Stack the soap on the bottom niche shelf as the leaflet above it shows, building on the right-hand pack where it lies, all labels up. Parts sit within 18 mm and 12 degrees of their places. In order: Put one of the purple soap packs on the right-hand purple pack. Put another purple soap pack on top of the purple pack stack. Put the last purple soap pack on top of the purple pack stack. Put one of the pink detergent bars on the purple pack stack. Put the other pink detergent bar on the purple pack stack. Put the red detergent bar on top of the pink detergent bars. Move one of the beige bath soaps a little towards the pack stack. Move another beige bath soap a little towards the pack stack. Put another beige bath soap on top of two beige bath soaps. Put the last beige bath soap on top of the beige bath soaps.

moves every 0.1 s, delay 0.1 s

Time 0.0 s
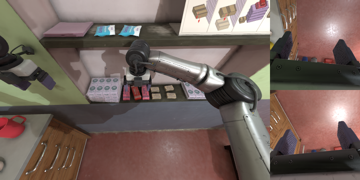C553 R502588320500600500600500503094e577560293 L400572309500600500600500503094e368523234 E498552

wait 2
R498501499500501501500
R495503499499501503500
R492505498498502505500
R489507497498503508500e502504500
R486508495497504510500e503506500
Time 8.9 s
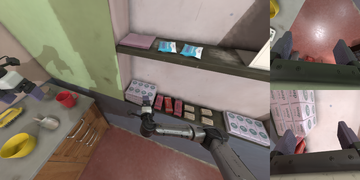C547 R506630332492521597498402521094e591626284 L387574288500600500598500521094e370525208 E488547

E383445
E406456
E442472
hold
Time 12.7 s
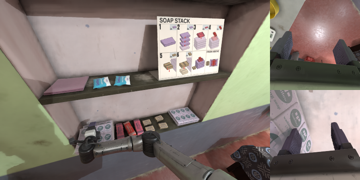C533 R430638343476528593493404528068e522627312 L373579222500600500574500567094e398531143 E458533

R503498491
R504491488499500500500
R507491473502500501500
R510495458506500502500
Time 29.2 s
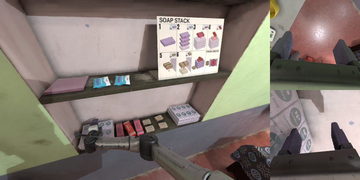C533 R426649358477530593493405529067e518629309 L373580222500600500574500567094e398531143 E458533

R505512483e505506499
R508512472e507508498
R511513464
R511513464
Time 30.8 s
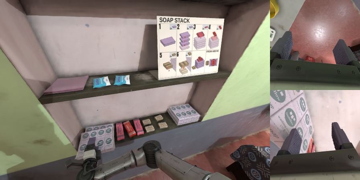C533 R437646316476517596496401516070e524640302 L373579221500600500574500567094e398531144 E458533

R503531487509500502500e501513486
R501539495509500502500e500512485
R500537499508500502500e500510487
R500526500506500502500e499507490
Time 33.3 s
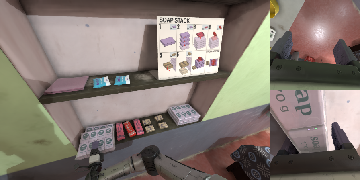C533 R434664328475500597500400500070e523642299 L373580221500600500574500567094e398531144 E458533

R500500500500500500461
R500500500
hold
hold
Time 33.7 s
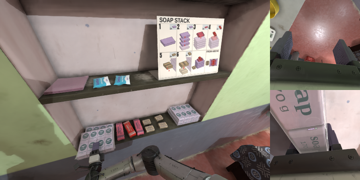C533 R434664328475500597500400500040e523642299 L373580221500600500574500567094e398531144 E458533

hold
hold
R500493500
R501485500e502494509
R506479502
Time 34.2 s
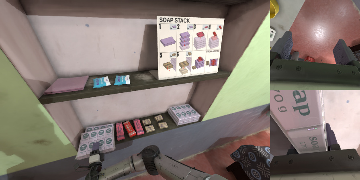C533 R434662328475503597499400502040e523642301 L373579221500600500574500567094e398530144 E458533

R512478507
R525481511
R539486514
R553490517e551496524
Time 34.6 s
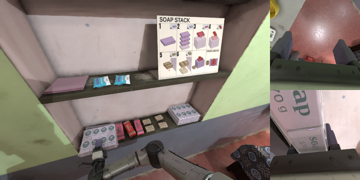C533 R444656330474503597499400503040e534640308 L373579221500600500574500567094e398530144 E458533

R562491520e559493525
R565490521e563490523
R566491521e564487520
R565490521e563483516
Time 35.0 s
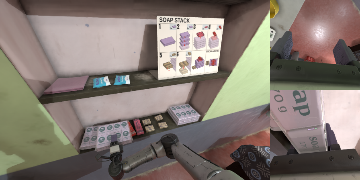C533 R470654338474503597499400503040e559637317 L373579221500600500574500567094e398530144 E458533

R565491522e563479513
R565490522e563475509
R566490521e563472505
R566490521e561468502
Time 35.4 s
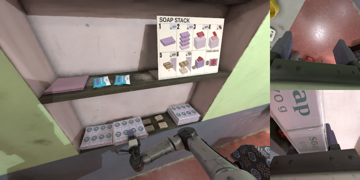C533 R497652345474502597499400502040e585627320 L373580221500600500574500567094e398531144 E458533

R566491521e558465499
R566491521e555461496
R566491521e551459492
R566492521e547458489
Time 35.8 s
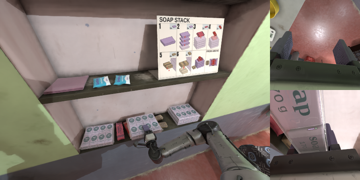C533 R524650353474502597500400502040e608611319 L373579221500600500574500567094e398531144 E458533

R566493520e542458487
R566495520e535458487
R566496520504502500500
R567498520
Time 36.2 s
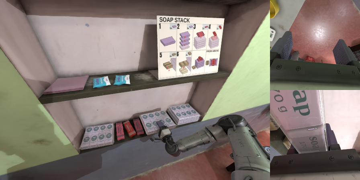C533 R551649361475501597500400501040e624594314 L373579221500600500574500567094e398530144 E458533

R567498519
R567498519502502500500
R567497520
R566498520502502500500
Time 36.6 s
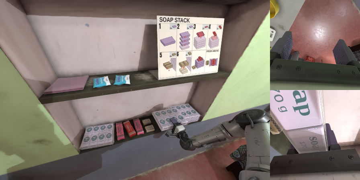C533 R578649368476501597500400501040e631580308 L373579221500600500574500567094e398530144 E458533

R567498519
R567498519502502500500
R566497519
R560497518
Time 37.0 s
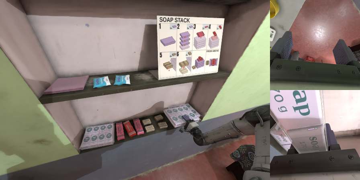C533 R605650375477501597500400501040e633573306 L373579221500600500574500567094e398530144 E458533

R552497515
R537497511503502500500
R523496507
R510496504
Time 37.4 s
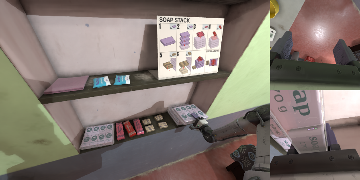C533 R621650380478501598500400501040e634573305 L373579221500600500574500567094e398530144 E458533

R504496503
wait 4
R501496502
R502495502503500501500
hold
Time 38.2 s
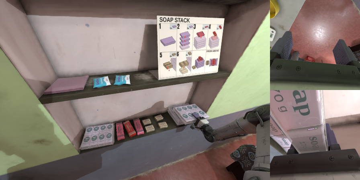C533 R622650380478501598500400501040e634573306 L373579221500600500574500567094e398530144 E458533

hold
hold
R500502501
R500507500
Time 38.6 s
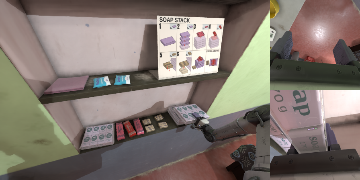C533 R622650380478500598500400500040e633574306 L373579221500600500574500567094e398530144 E458533

R500508500502499500500
R500506500500499500530
hold
hold
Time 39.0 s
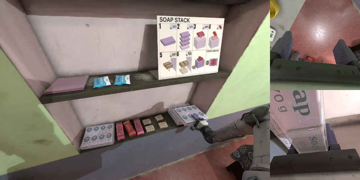C533 R622653380477501597500400501043e633576306 L373579221500600500574500567094e398530144 E458533

hold
hold
hold
R500501500
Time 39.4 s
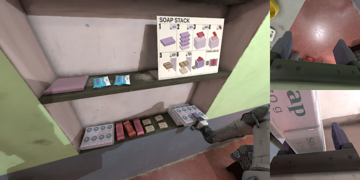C533 R622653380477500597500400500070e633576306 L373580221500600500574500567094e398531144 E458533

hold
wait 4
R499501498
R499502498
hold
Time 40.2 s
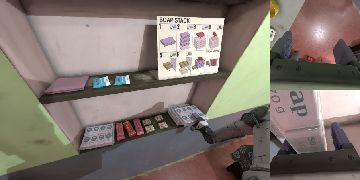C533 R622654379477500597500400500070e633577306 L373580221500600500574500567094e398531144 E458533

hold
hold
R502499492
R504500482
R508500470
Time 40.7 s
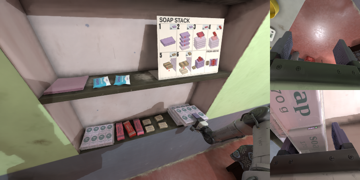C533 R622654377477500597500400500070e633576306 L373579221500600500574500567094e398531144 E458533

R509500465
R508497469
R505493480
R502481491
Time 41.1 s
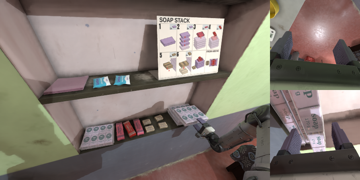C533 R625653365477500597500400500070e634572305 L373579221500600500574500567094e398531144 E458533

R500473498e505474490
R499478506
R497490513
R495498522500501500500
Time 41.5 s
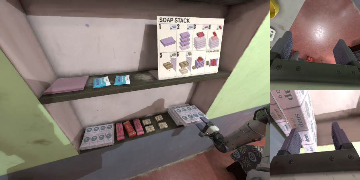C533 R625645365477500597500400500070e635565302 L373580221500600500574500567094e398531144 E458533

R494500528
R493500532
R492500531
R494500524
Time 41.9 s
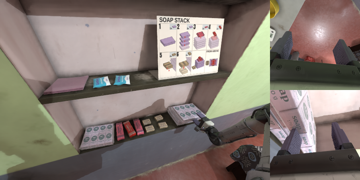C533 R623645376478500598500400500070e635568303 L373580221500600500574500567094e398531144 E458533

R496500516
R498499508
hold
hold
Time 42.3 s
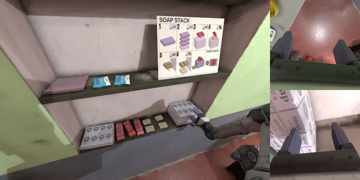C533 R622645381478501598500400501070e634569304 L373580221500600500574500567094e398531144 E458533

R493501490499499500500
R483503479498499499500
R464508474495499499500
R448511477493498498500
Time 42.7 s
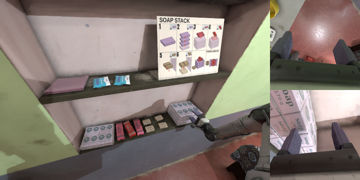C533 R617645376478503597499400503070e634567303 L373580221500600500574500567094e398531144 E458533

R436511480492497498500
R432509482492498498500
R430507486493499499500
R429504491495500499500
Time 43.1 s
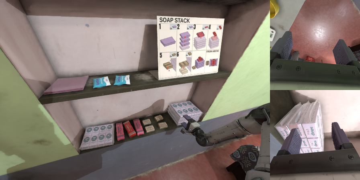C533 R591650368476514596496401514070e633571305 L373580221500600500574500567094e398530144 E458533

R429502494497500499500
R429501496497501499500
R429501497497501500500
R428500497497501500500
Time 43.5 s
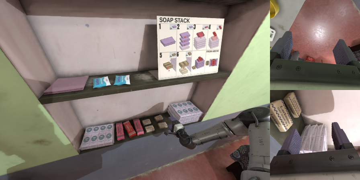C533 R562651366477520595495402519070e628586311 L373580221500600500574500567094e398530144 E458533

R428500497498501500500
R428500497498501499500
R429500497498501499500e454544519
R429500497497501500500e448539519
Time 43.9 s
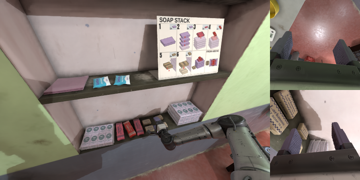C533 R533651365479523595495403523070e613605318 L373579221500600500574500567094e398530144 E458533

R429500497497501500500
R428501497497501499500
R429500496498501499500
R429500497498501500500
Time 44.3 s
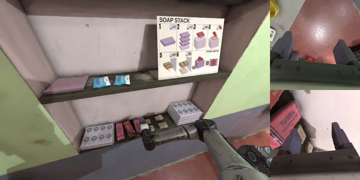C533 R503651364481527594494404527070e588620324 L373580221500600500574500567094e398530144 E458533

R429500497498502500500
R429501496497502500500e429515500
R429502495
R429502495499500500500
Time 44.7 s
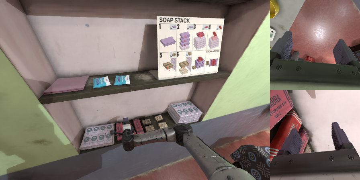C533 R474651362483530594495405530070e559627324 L373579221500600500574500567094e398530144 E458533

R429504494
R429505493
R431505493e431496477
R436505494e435491475
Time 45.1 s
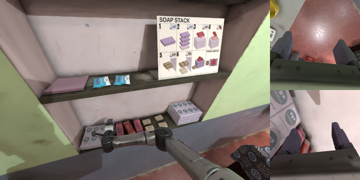C533 R445652360484531594495405530070e530628316 L373579221500600500574500567094e398530144 E458533

R451504496
R469503497
R487502499
hold
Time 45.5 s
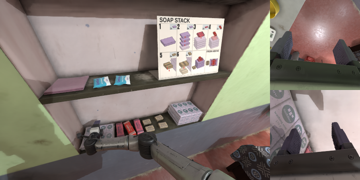C533 R427654358483531594495405530070e514626309 L373580221500600500574500567094e398531144 E458533

hold
hold
hold
hold
hold
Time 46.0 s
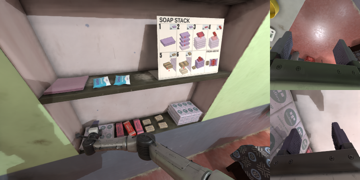C533 R427654358483531594495405530070e515626309 L373580221500600500574500567094e398531144 E458533

R500500501
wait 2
R500500500
hold
R500505500
R501512500
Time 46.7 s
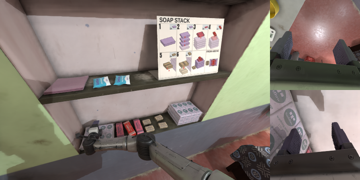C533 R426654359483531594495405530070e514626308 L373580221500600500574500567094e398531144 E458533

R501518499500501499500
R501519499
R500514499500501500500
R501514498
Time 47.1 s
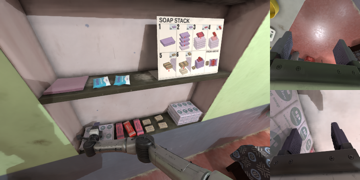C533 R427659358484530594495405529067e513627306 L373580222500600500574500567094e398531143 E458533

R503513492
R506513482
R509513471
R511514462
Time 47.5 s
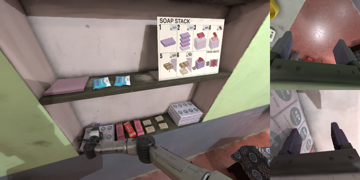C533 R428658354484528595496404528067e516630306 L373580222500600500574500567094e398531143 E458533

R511514461
R511514462
R510514466e507509497
R509514473
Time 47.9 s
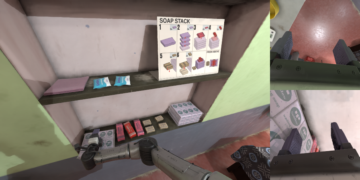C533 R431658343484527595496404527067e519633305 L373580222500600500574500567094e398531143 E458533

R507510481
R505504487
R504498487
R504492486498500499500
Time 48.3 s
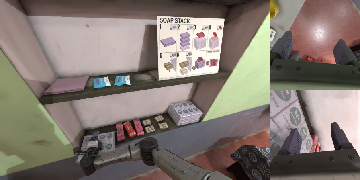C533 R432658338485529594495404529070e520633306 L373579221500600500574500567094e398531144 E458533

R504490477501500500500
R506494462505500501500
R508500447508500502500
R510502439510500502500e495513483
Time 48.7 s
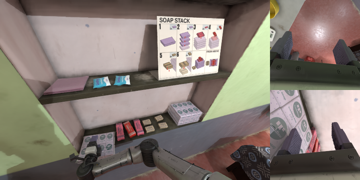C533 R435655324484524596496403523070e520637303 L373579221500600500574500567094e398530144 E458533

R509506448510500502500
R505514465509500501500e497517479
R503526482509501501500e503525472
R502536492509501502500e504526470
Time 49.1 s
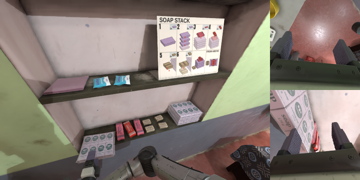C533 R437661308484510598498401510070e519644294 L373579221500600500574500567094e398530144 E458533

R501538498508500502500e502518475
R500531500507499501500
R500519500
R500509500502500500500
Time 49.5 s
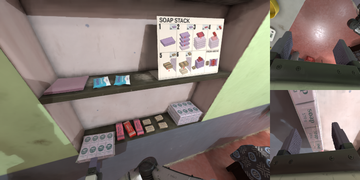C533 R437673308483501599500400501070e519649287 L373580221500600500574500567094e398531144 E458533

hold
hold
hold
R498500508
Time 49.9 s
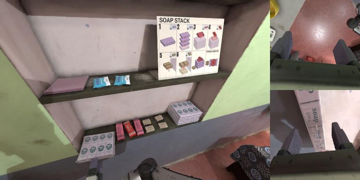C533 R437674308484500599500400500070e519649286 L373580221500600500574500567094e398531144 E458533

R496500519
R494499531
R494500537
R494500533
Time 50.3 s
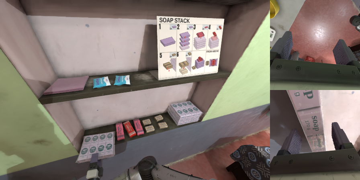C533 R435674319484500599500400500070e518647289 L373580221500600500574500567094e398531144 E458533

R496500524499499500500
R497500512
R499500505
hold
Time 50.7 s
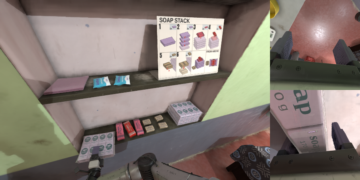C533 R434674325483500599500400500070e518645291 L373580221500600500574500567094e398531144 E458533

R500500499500500500460
R500500500500500500460
R500500500500500500460
R500500500
hold
R500500500500500500463
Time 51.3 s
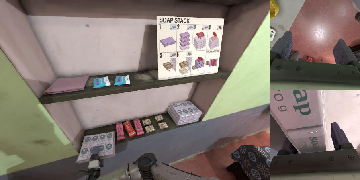C533 R434674325483500599500400500059e518645291 L373580221500600500574500567094e398531144 E458533

hold
hold
hold
hold
